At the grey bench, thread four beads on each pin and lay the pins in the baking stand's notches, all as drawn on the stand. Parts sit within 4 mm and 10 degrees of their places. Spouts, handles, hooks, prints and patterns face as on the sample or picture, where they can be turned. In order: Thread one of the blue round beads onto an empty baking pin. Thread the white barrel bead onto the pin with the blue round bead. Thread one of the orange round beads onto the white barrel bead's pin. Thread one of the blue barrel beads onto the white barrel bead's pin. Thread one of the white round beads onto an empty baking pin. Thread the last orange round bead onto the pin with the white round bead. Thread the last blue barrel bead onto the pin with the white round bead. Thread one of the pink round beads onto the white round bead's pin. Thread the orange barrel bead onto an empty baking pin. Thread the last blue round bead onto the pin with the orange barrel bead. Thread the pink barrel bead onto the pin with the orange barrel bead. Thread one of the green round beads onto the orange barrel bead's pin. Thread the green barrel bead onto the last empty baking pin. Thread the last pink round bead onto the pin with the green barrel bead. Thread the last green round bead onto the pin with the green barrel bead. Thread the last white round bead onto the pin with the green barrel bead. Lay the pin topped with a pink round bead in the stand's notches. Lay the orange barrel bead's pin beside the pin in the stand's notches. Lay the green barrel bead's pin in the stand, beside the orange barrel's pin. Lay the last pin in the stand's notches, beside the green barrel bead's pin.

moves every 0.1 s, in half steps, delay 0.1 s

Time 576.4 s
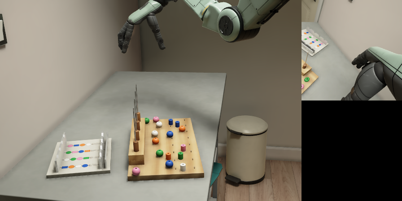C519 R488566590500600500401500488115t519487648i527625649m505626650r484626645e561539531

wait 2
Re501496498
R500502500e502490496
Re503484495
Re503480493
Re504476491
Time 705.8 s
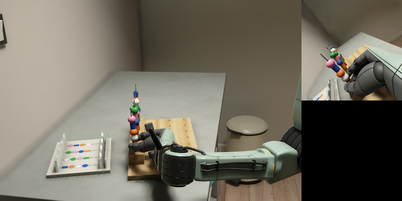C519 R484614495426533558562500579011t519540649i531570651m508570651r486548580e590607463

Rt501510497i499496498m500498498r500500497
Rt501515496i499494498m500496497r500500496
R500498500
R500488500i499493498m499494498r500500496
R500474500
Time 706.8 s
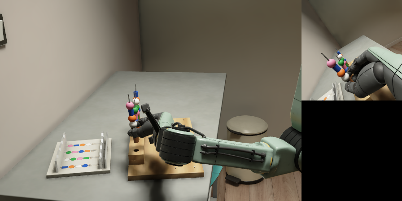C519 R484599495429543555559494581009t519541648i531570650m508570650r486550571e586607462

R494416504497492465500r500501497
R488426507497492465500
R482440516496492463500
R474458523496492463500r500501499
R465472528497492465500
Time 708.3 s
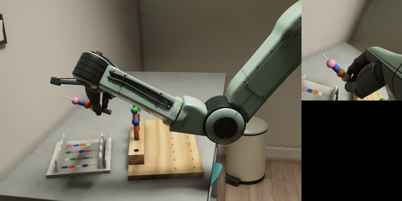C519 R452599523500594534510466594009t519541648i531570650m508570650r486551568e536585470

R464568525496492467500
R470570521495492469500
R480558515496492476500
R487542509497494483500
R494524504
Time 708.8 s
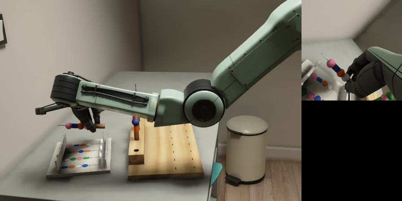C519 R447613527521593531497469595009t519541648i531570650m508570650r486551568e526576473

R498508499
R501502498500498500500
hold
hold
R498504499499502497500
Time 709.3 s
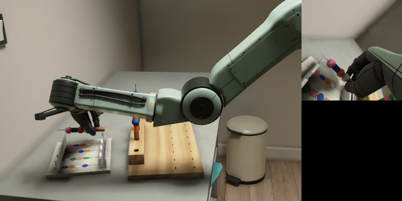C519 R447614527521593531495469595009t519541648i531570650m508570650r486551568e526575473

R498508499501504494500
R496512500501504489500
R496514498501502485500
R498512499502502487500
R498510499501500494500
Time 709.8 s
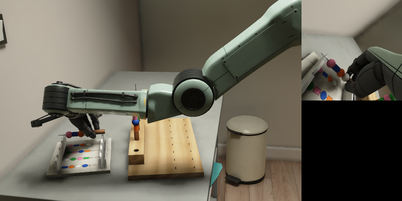C519 R447618527532590531495469595009t519541648i531570650m508570650r486551568e520568473

R498506499
R501506498498500504500
R502506501499500506500
R502506501500500504500t502509497i499495498m500495497
Rt501503499i499498499m500498499
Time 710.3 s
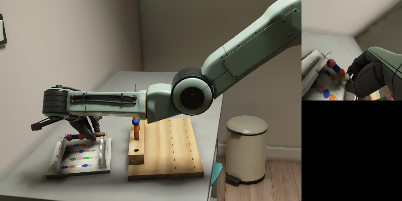C519 R447620527530590531496469595010t519541648i531569650m508570649r486551568e521569473

Rt500499500i500501500m500501500
hold
Rt500499500i500501500m500501500
Ri500501500m500501500
Rt500497500i500503500m500503500
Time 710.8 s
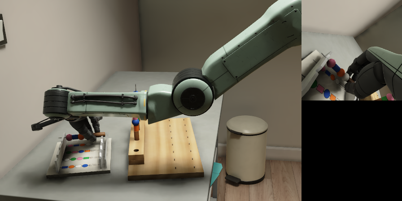C519 R447620527530590531495469595013t519539649i531571650m508572650r486551568e521569473

Rt500496500i500504500m500505500
Rt500497500i500504500m500504500r500499501
Ri500503500m500502500r500498506
Rr500497508
Rr500498508
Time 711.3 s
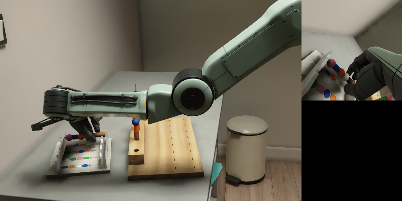C519 R447620527530590531495469595021t519536649i531576650m508576650r486549573e521569473

Rr500499506
Rr500500504
hold
hold
R501484494499500502500t500499500m500501500r500500501
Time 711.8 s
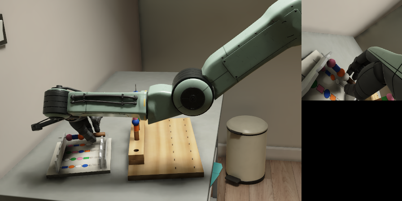C519 R447620527530590531495469595021t519536649i531576650m508576650r486548579e521569473

R502464487501500503500
R505442480504502506500
R510428474505504513500
R516428470508506521500
R520434472511510527500
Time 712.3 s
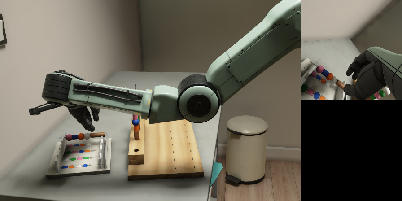C519 R448604521520592533501466594023t519535649i531576650m508577650r486548580e525575470

R520440472514510531500
R522444473514510531500
R524450472512510530500
R527456475511510532500
R531462477511510534500
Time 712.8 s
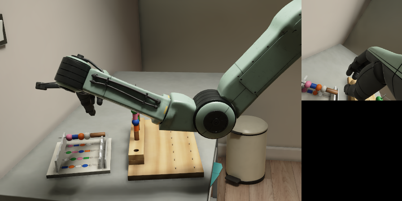C519 R453589514495590543521459589023t519535649i531576650m508577650r486548580e534583464

R533468476511510534500
R533474476511510532500
R534480479511508534500
R538486480508508535500
R542492482508508535500
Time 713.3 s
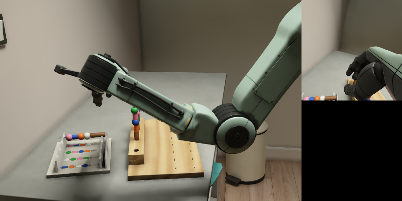C519 R462581508470580552542462582023t519535649i531576650m508577650r486548580e545591461

R543498483507508532500
R545502484507508532500
R547508485506506534500
R550514488505506536500
R552520489505506536500
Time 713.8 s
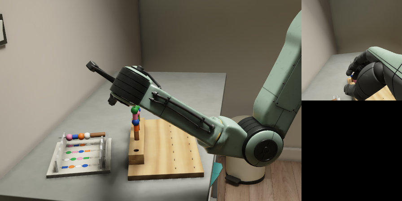C519 R474582504449563559558474577023t519535649i531576650m508577650r486548580e562600460

R552526489503506535500
R553534492503506535500
R553542496503504535500
R546560502502504532500
R535578506502504529500
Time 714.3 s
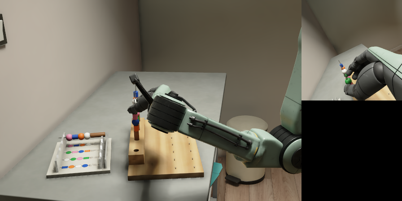C519 R489594503433539563567495574023t519535649i531576650m508577650r486548580e584606463

R516590512501504521500
R500592518500502513500
R492574516499502506500
R491548509
R496522505
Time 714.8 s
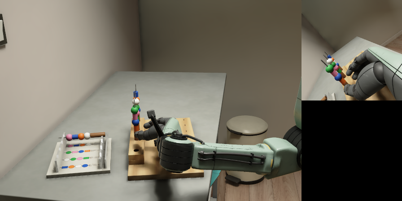C519 R488613506431532565569500573023t519535649i531576650m508577650r486548580e591607465

hold
hold
hold
R493500506
R488502512
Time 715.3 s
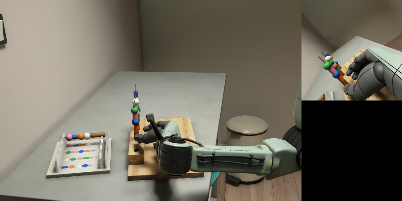C519 R488613507431532565569500573023t519535649i531576650m508577650r486548580e590607465

R485504517
R484504519t500502500i500497500m500498500
R484502519500498500500t500505500i500494500m500495500
R487502514
R492500507t500505500i500494500m500495500
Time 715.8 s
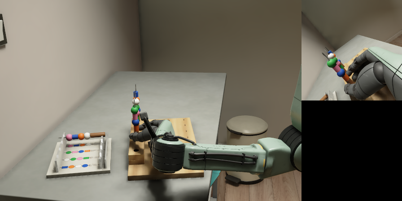C519 R484614512431533564568500573014t519539649i531571650m508573650r486548580e588607465

Rt500504500i500494500m500495500
Rt500499500i499493500m500495500
Rt501503499i499497499m500499499
Rt501509498i499497498m500498498r500500498
Rt502515496i499496497m500496497r500500496
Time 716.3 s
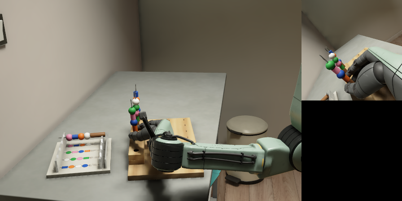C519 R483614512431533564568500573011t519539649i531568651m508571650r486548579e588607465

R500498500
R502488501t502513496i498492498m500494498r500500496
R503476499r500500497
R501470498499500497500r500500497
R502468496499498493500i499492497m499494497r500501497
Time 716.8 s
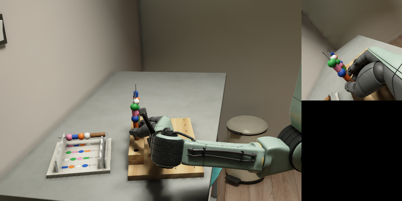C519 R484610512431533564568500573009t519541648i531569651m508571650r486548573e587607465

R506470492499496484500
R505470489498494477500r500501497
R485472495497494470500
R463474504497494465500r500501497
R451478510496492463500
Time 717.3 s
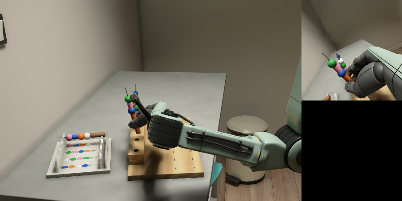C519 R481603511438551559562486577009t519541648i531568650m508570649r486550569e581606464

R448478511496492463500
R449478509495492464500r500502499
R449478509495490464500
R447478508495490464500
R447480508495492464500
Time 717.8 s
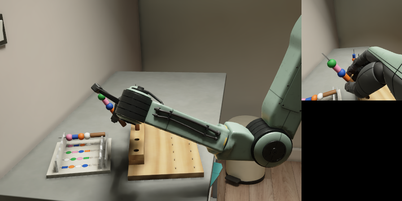C519 R466597513458575551546469583009t519541648i531568650m508570649r486552568e561600464

R450484507495492464500
R454492509497490463500
R458502509497490463500
R462510506495492464500
R465520503495492464500
